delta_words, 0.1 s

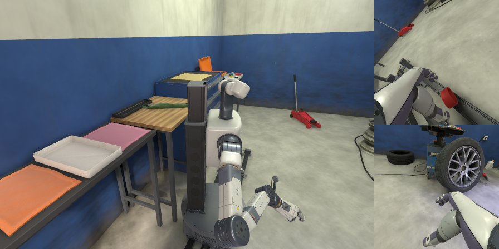R 509 845 731, 34 86 38, 79 -5 -61, 91, tips 15 -6 124, 24 99 126, 6 100 125, -10 40 66, -21 39 60. L 451 1203 1439, 0 100 0, -81 0 -59, 84, tips 15 3 124, 23 -96 126, 7 -96 126, -10 -40 66, -21 -39 59. Base. Camera 1343, -1 41 91, 100 3 0

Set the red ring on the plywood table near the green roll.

R down 1 close 1t500500500i500499500m500500500r500500500l500500500 L left 1 down 10 near 2 ccw 1 close 3t500497501i500501500m500501500r500500499l500500500 B500500500
